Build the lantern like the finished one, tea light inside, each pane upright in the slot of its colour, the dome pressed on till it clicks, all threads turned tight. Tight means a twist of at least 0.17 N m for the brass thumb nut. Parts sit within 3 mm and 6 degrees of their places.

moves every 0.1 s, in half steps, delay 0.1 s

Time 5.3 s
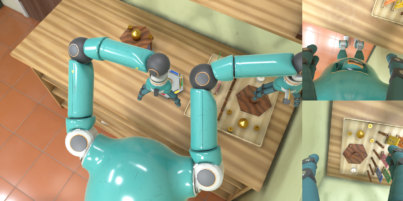C563 R610735369500600500403500526126t500425646i512574647m488574647e538698371 L501737372499600500597501474126t500575645i512426647m488426647e435696401

hold
R500494500e504506507 L500494500e505504504
R499478498e511510515 L499478498502500499500e513504511
R500460496502500499500e516504519 L501460497e518494511
R501446497e519492512 L500448496e516480504
R499442498e519484505 L498444497e513474499
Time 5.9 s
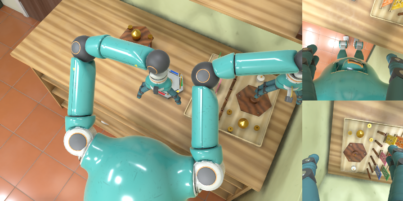C563 R610725368500600501403500526126t500425646i512574647m488574647e541698374 L501727372500600501596500474126t500575645i512426647m488426647e438695402

R499452498e514482501 L499452498503500501500e509472495
R500464500e511484498 L501464502e504474495
R501470502e511486498 L501470502498500501500e502480496
R502480503e505488497 L502478503e502488499
R501500506498500501500e501494497 L501496506498500501500e500502504
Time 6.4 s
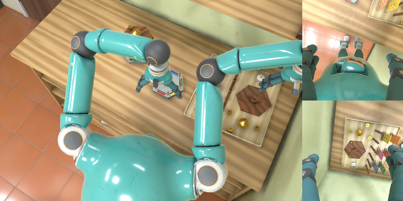C563 R610716368500600501403500526126t500425646i512574647m488574647e544693374 L501718372500600501597501474126t500575645i512426647m488426647e439689401

L500504504498500501500
hold
hold
hold
hold
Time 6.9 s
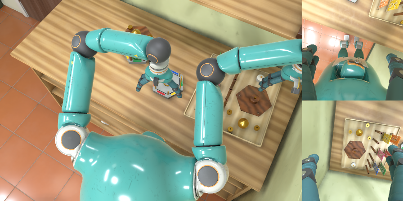C563 R610717369500600500403500526126t500425646i512574647m488574647e543693374 L501719372499600500596501474126t500575645i512426647m488426647e439690402

hold
B501502502
B502503504
B503504505
B504505505
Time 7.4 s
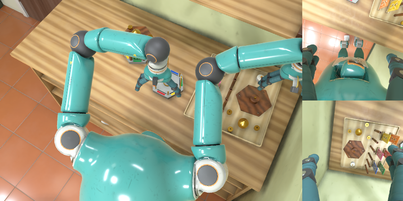C563 R608717371500600500403500525126t500425646i512574647m488574647e542693375 L499719374499600500597501475126t500575645i512426647m488426647e437689402

R500500500 B504506506
B504507508
B505507509
B506508509
B506508509
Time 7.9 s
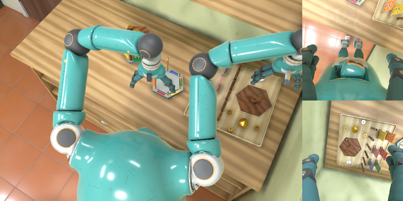C563 R603717379500600500402500522126t500425646i512574647m488574647e536693381 L494719378499600500598501478126t500575645i512426647m488426647e431689405

B506509510
B506509510
B505508509
B505508509
B505508509
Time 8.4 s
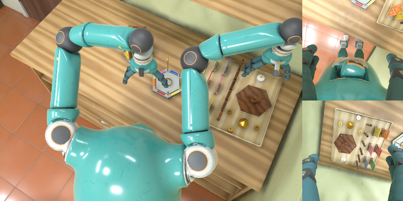C563 R596717387500600500402500518126t500425646i512574647m488574647e530693387 L487719382499600500598501481126t500575645i512426647m488426647e424689407

B505507508
B505506508
B504506507
B503505505
B502504504
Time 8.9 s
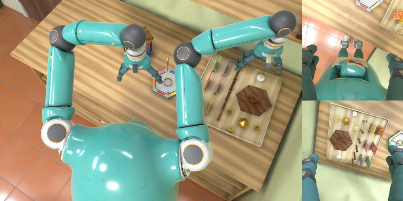C563 R591717393500600500401500516126t500425646i512574647m488574647e525693391 L483719386499600500599501484126t500575645i512426647m488426647e418689408

B502502503
hold
hold
B500501501
hold
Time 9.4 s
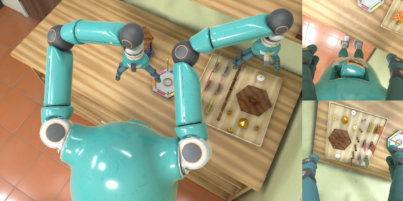C563 R591717394500600500401500516126t500425646i512574647m488574647e524693392 L482719386499600500599501484126t500575645i512426647m488426647e417689409

hold
B501501501
B502502502
B502502502
B501502503
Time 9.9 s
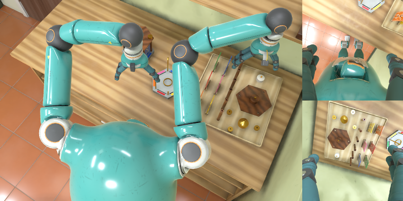C563 R589717396500600500401500515126t500425646i512574647m488574647e523693393 L481719387499600500599501485126t500575645i512426647m488426647e416689409

B501503503
B502503503
B502503503
B502503504
B503503504
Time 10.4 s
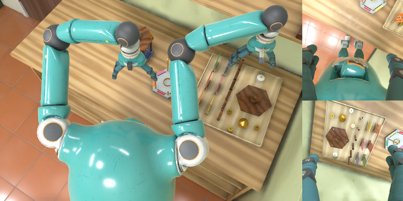C563 R586717399500600500401500514126t500425646i512574647m488574647e520693395 L478719388499600500599501486126t500575645i512426647m488426647e413689410

B503503504
B502504504
B502504504
B503504505
B503504505
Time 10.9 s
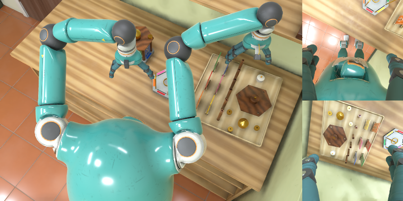C563 R583717402500600500401500512126t500425646i512574647m488574647e517693398 L475719390499600500599501488126t500575645i512426647m488426647e410689410

B503505505
B503505505
B503504505
B503504505
B503504505
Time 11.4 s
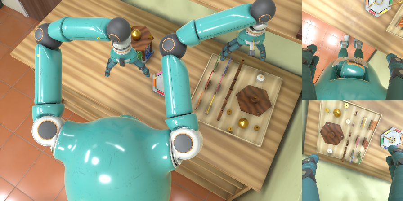C563 R580717406500600500401500510126t500425646i512574647m488574647e513693400 L472719392499600500599501490126t500575645i512426647m488426647e406689411

B503505505
B503505505
B503505505
B503504505
B503504505
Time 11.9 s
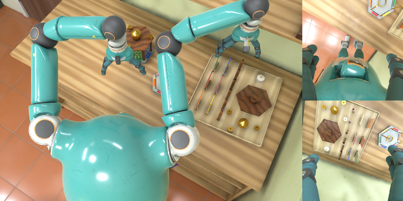C563 R575717410500600500400500508126t500425646i512574647m488574647e509693403 L468719394499600500600501492126t500575645i512426647m488426647e402689412

B503504505
B503504505
B503504504
B502503504
B502503504
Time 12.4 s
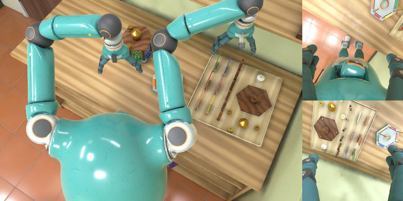C563 R572717414500600500400500507126t500425646i512574647m488574647e506693406 L464719396499600500600501493126t500575645i512426647m488426647e398689413

B502503504
B502503503
B502503503
hold
B501502502
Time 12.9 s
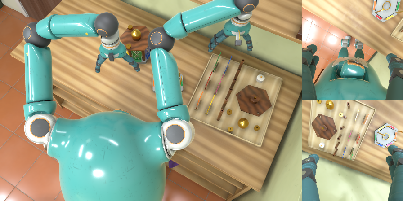C563 R569717416500600500400500505126t500425646i512574647m488574647e503693407 L462719397499600500600501494126t500575645i512426647m488426647e396689413

B501502502
B501501502
B501501501
hold
B501501501
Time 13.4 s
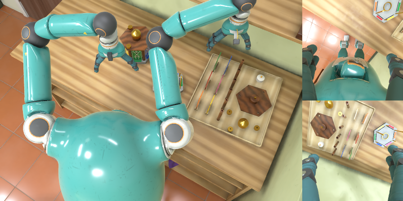C563 R568717417500600500400500505126t500425646i512574647m488574647e502693408 L461719398499600500600501495126t500575645i512426647m488426647e395689413

hold
hold
hold
hold
R514520492t500506500i500494500m500494500e497490495 L497500499
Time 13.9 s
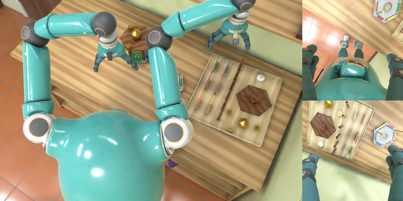C563 R568717418500600500400500505126t500425646i512574647m488574647e502693408 L461719398499600500600501495126t500575645i512426647m488426647e394689413

R529544486t500512500i500488500m500488500e499480491 L493500500e488490495
R546568476t500511500i500489500m500489500e507470489 L487500501e479486491
R558588469t500510499i500490499m500490499e525490499 L482502501e474488492
R562594467t500507500i500489500m500489500e539516512 L477498500e464482486
R564596467t500506500i500489500m500489500e548532519 L470498501e459478482
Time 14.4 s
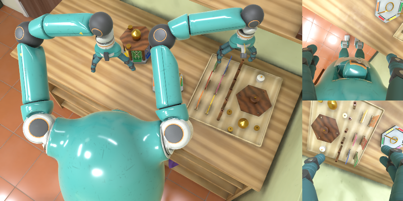C563 R581736411499600500400499505100t500440646i512558647m488558647e507691408 L457719398499600500600501495126t500575645i512426647m488426647e388686411

R564598467t500505500i500488500m500488500 L464502502e451480480
R563594466t500506500i500489500m500489500 L460500503e451478475
R562594467t500507500i500489500m500489500 L456498500e447480473
R562596467t500508500i500488500m500488500e565560513 L454500501e447486473
R563596466t500509500i500489500m500489500 L453500502e450494478
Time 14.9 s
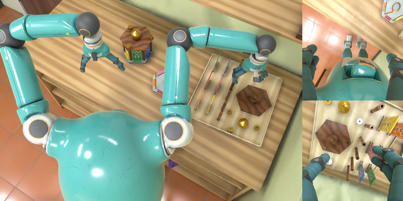C563 R600765401499600500400499505071t500451646i512539647m488539647e524703412 L444719398500600500600500495126t500575645i512426647m488426647e374681404

R565596469t500509500i500495500m500495500 L451500503
R563590482t500509500i500496500m500496500 L453500502
R562586499t500509500 L453502502
R560570528t500503499i500495499m500495499 L454498501
R555554556t500519496i500483496m500483496 L459500501
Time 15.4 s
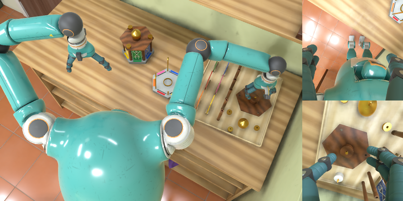C563 R617787403500600500400500504053t500462645i512532646m488532646e542718411 L432719398500600500600500495126t500575645i512426647m488426647e362683400

R551536584t500502500i500499500m500499500 L463500501
R547522600t500517496i500490498m500490498 L466500501
R540514601t500495502i500508502m500508502 L475500501
R534512594t500496501 L482500501
R529512582503502501500 L487500501
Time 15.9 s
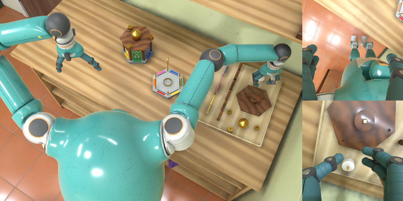C563 R627793426500600499400500504042t500469645i512529646m488529646e555727406 L425719398500600500600500495126t500575645i512426647m488426647e355686396

R525508567 L489500502
R517504541
R507500519i500501500m500501500 L497500499
hold
hold
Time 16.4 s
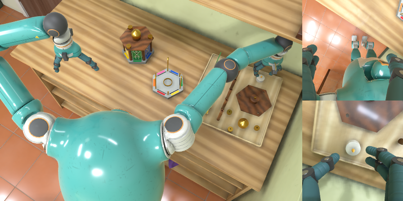C563 R631794435500600500400500505049t500466645i512533647m488533647e566730399 L423719398499600500600501495126t500575645i512426647m488426647e353686395

R500500500
R500506500
R500516500
R500530500
R502544499
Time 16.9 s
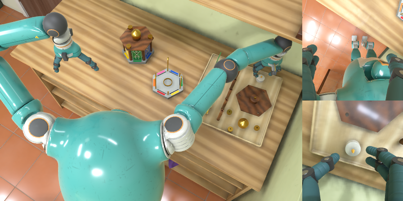C563 R631798435500600500400500505049t500466645i512533647m488533647e566732398 L423719398499600500600501495126t500575645i512426647m488426647e354686396

R503544501500498500500
R500534500
R500520500
hold
hold
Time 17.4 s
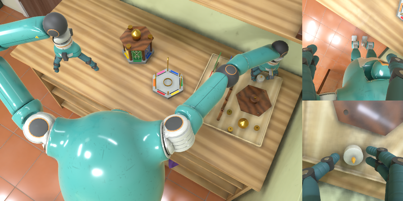C563 R631805436500600500400500504049t500466645i512533647m488533647e568736396 L423719398499600500600501495126t500575645i512426647m488426647e354686396

hold
Rt500505500i500495500m500495500
hold
Rt500505500i500495500m500495500
Rt500505500i500495500m500495500
Rt500505500i500495500m500495500
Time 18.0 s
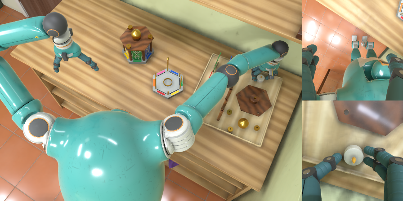C563 R631805436500600500400500504039t500472645i512528647m488528647e568736396 L423719398499600500600501495126t500575645i512426647m488426647e354686396

Rt500505500i500495500m500495500
Rt500505500i500495500m500495500
Rt500499500i500495500m500499500
Rt500502499i500498499m500498499
Rt500506498i500496498m500495498
Rt500511497i500495498m500493498
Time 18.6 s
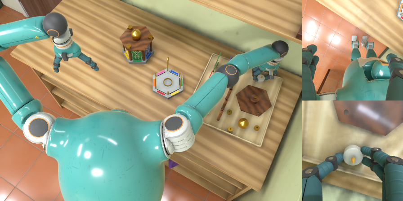C563 R631805436500600500400500504032t500474646i512523647m488524647e568736396 L423719398499600500600501495126t500575645i512426647m488426647e354686396

Rt500508498i500496499m500495499
R500490500
R500470500
R495456499i500495499
R483452494
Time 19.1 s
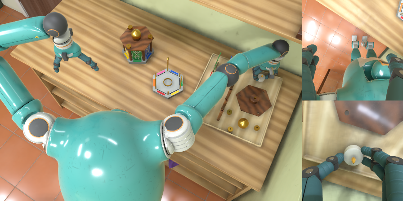C563 R631801435500600501400500504030t500476645i512523647m488524647e566733398 L423719398499600500600501495126t500575645i512426647m488426647e354686396

R467450487
R450446478
R437444472497500499500t500508498m500494499
R428442468t500509497i500494498m500493498
R419442464t500510497i500493498m500492498
